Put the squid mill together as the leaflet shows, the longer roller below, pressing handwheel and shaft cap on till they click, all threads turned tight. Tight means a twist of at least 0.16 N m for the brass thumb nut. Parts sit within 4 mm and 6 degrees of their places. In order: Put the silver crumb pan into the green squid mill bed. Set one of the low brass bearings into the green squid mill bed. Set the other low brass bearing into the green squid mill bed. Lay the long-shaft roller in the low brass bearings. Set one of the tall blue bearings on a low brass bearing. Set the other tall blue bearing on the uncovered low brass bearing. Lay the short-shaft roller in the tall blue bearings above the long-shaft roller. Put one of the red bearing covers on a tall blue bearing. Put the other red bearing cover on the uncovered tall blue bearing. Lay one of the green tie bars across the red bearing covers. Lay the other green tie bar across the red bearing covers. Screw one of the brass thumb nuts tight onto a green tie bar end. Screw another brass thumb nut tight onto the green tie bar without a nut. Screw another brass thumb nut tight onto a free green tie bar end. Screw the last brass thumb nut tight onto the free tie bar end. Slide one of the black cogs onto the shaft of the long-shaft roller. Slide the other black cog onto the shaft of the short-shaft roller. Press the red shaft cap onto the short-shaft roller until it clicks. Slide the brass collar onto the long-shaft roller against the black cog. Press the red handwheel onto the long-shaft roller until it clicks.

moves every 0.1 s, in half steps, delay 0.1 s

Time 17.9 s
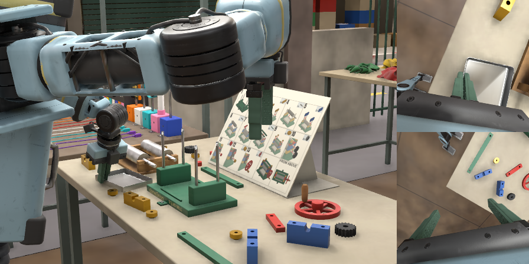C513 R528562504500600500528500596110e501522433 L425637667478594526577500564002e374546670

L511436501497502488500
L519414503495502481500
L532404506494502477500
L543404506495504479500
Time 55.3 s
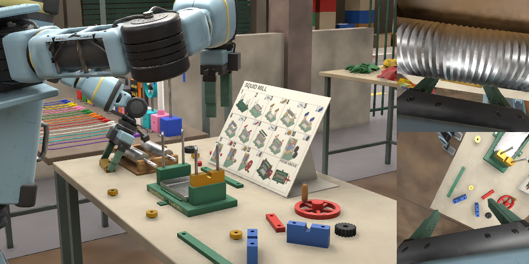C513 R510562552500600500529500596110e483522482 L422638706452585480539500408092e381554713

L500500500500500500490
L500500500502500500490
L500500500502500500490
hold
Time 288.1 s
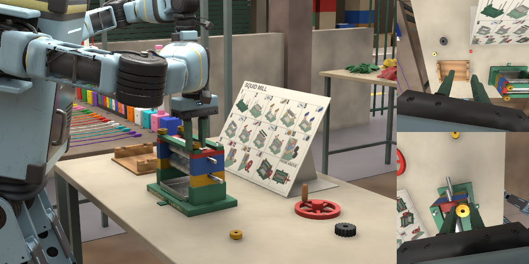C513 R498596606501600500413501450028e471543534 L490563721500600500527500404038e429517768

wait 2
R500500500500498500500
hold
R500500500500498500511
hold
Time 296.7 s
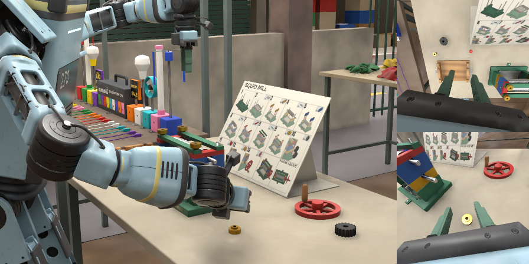C513 R520624571529552580594500466050e435568505 L490563721500600500527500404038e429517768

R502514500498500500500
R502528500
R500542502499500502500
R500548502
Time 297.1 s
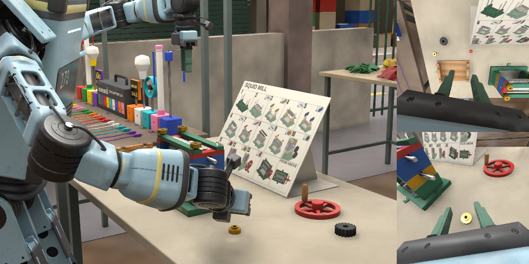C513 R520627571529553580594500466050e436570507 L489563721500600500527500404038e429517768

R500544500
R500534500
R500516500
hold
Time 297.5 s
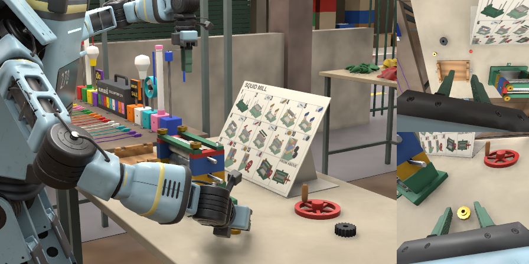C513 R520636572528553580594501466050e437574511 L490563721500600500527500404038e429517768

hold
R500502500500500500460
R500502500500500500460
R500500500500500500460
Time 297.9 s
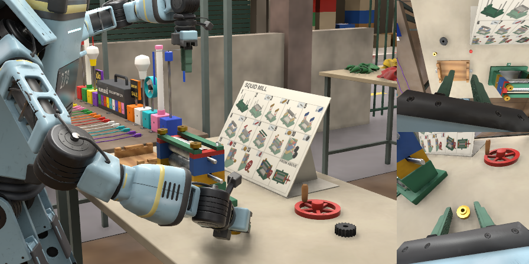C513 R520636571529554579594500466048e437575511 L490562721500600500527500404038e429517768

R500498500500500500467
hold
hold
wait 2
R500484500
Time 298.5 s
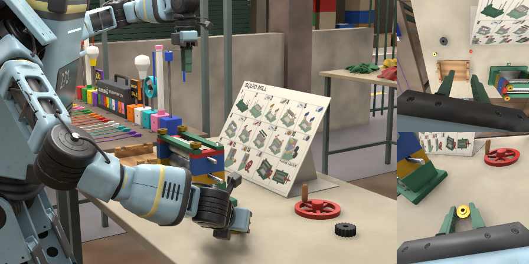C513 R520636571529554580594500466029e437575511 L490563721500600500527500404038e429517768

R500470500498498500500
R498468499490490500500
R494474499482480500500
R493478498477476499500
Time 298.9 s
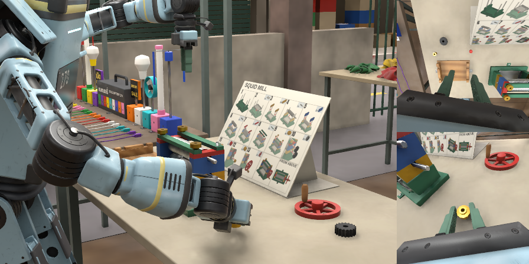C513 R520631571526556579595499469029e438571509 L489562721500600500527500404038e429517768

R491482498475474498500
R489484499473474498500
R487484499473474498500
R487486499472474497500
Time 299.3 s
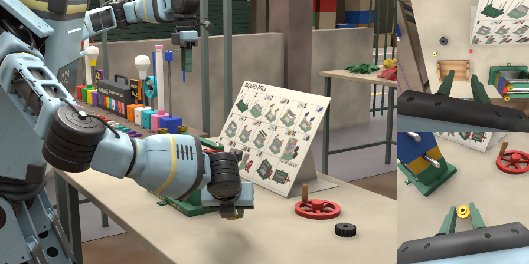C513 R518627571513570570599494488029e443564508 L490563721500600500527500404038e429517768

R485486499472476495500e522466499
R485486499472476495500
R483486498472476495500
R484488500472476495500
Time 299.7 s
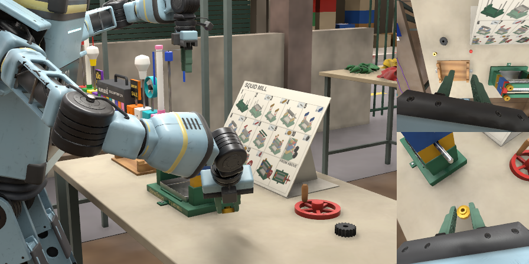C513 R515624571503583555599491508029e447557508 L490563721500600500527500404038e429517768

R483490498471476493500
R482492500473476490500
R482492500473478490500
R481492498473478490500
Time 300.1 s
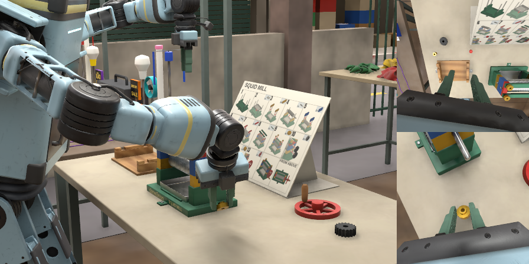C513 R511622571500593537595489528029e450553508 L490563721500600500527500404038e429517768

R481494498473476490500
R482496500474476488500
R482498500474476488500
R481500498474476488500
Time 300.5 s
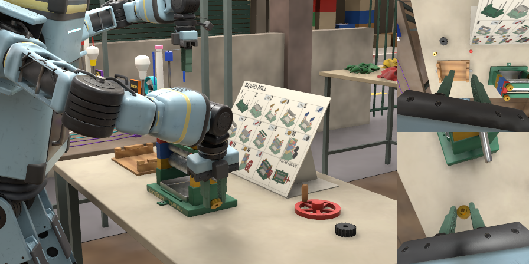C513 R507621571504598517588489546029e452550509 L490563721500600500527500404038e429517768

R482500500474476488500
R482502500476476485500
R484504500478476485500
R484508500478476485500
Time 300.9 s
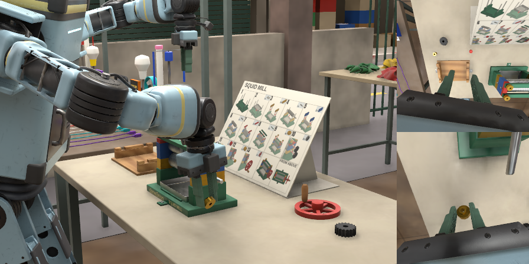C513 R503621571512599500577491563029e453549510 L490563721500600500527500404038e429517768

R484510502477476483500
R486512501479474482500
R488512501481474482500
R488516501481474482500
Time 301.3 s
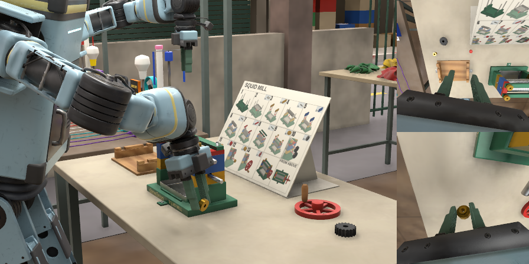C513 R500623571526596487563494578029e454550511 L490563721500600500527500404038e429517768

R490518500483474482500
R494520501484472483500
R498522500486472483500
R500526502490478486500
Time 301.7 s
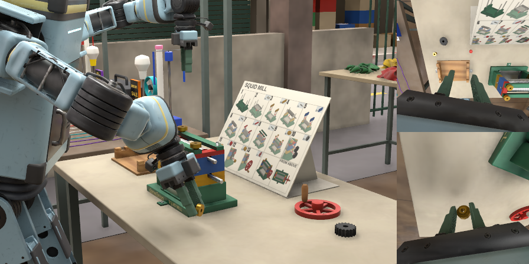C513 R498627571541589481545498589029e454552512 L490563721500600500527500404038e429517768

R500530502496486491500
R500534500
R500532500500498498500
R500520500
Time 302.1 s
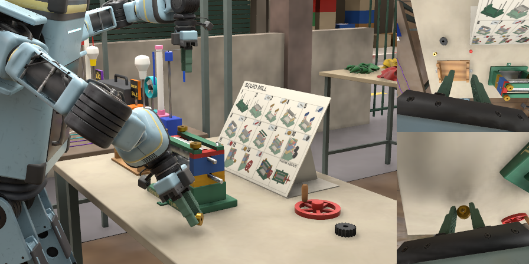C513 R498633571550585482534500594029e453556513 L490563721500600500527500404038e429517768

hold
hold
hold
R500502500
R500506500
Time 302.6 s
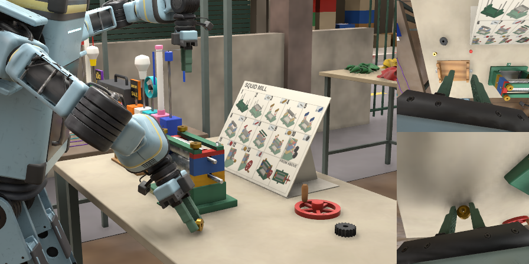C513 R498636571550585482534499594029e453557514 L490562721500600500527500404038e429517768

R500508500
R498508500
R498508500
R500500500
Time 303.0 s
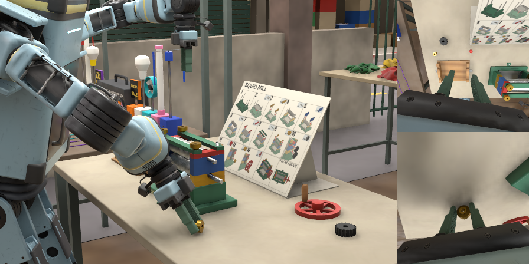C513 R498637571551584482534499594029e453558514 L489562721500600500527500404038e429517768

hold
R500500500
hold
hold
hold
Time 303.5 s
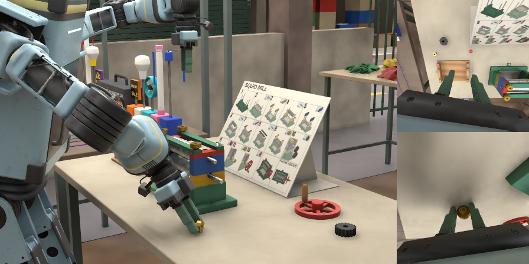C513 R498637571550584482534499594029e453558514 L490563721500600500527500404038e429517768

R498500500500500500510
R498500500500500500509
R500500500
hold
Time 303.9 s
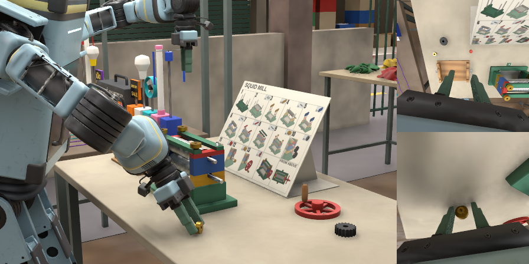C513 R498637571550584482534499594038e453558514 L490563721500600500527500404038e429517768

R500494500
R497480503
R494470501501500506500
R492470502503500514500
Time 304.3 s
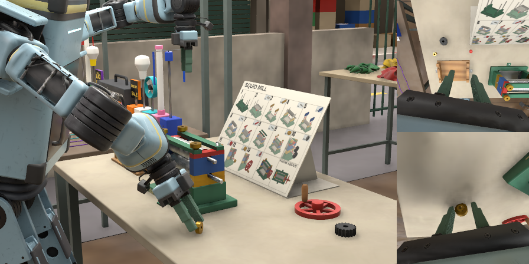C513 R498634571550585482534499594038e453557513 L490563721500600500527500404038e429517768

R492478502508500523500
R493486504512500530500
R494492501512500532512
R494494501512500534500
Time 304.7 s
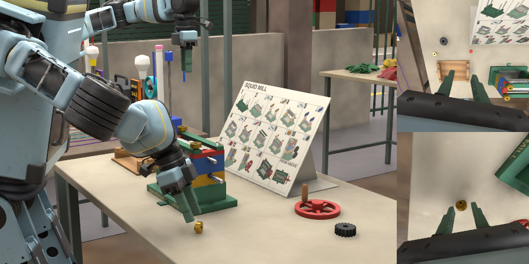C513 R496630572534593488534499594038e453552511 L490563721500600500527500404038e429517768

R497494503512500534500
R499492502512500534500
R498492500512498534500
R500492498512498534500
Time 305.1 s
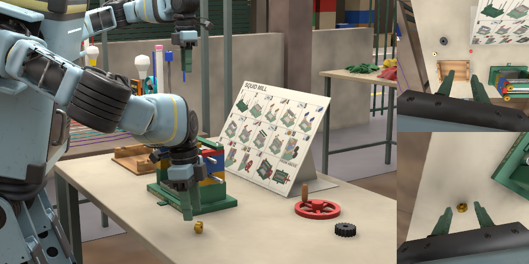C513 R495628572509600497534499594050e454549511 L490563721500600500527500404038e429517768

R502492500512500534500
R502494500512500534500
R504494499512500534500
R506494499512500534500
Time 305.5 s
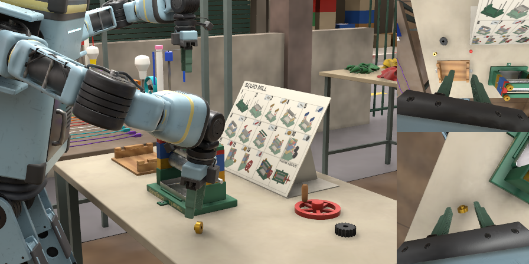C513 R496627572484598507534499594050e456548513 L490563721500600500527500404038e429517768

R508494498511500534500
R505494497511498534500
R506494499510498533500
R508496498510500533500
